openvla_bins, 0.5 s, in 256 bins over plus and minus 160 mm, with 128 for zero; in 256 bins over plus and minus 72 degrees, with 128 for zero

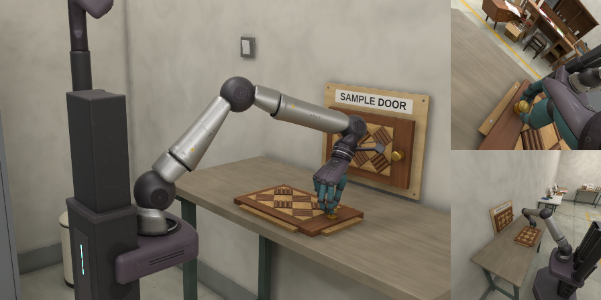R 300 160 1437, 0 97 25, -69 18 -70, 21, tips 9 29 124, 25 64 125, 7 65 125, -10 43 56, -22 42 51. Base. Camera 1377, 0 -97 -26

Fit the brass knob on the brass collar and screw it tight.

128 128 128 128 128 128 120 130 116 129 128 140 129 128 138 129 128 126 132 128 127 130 128 128 128
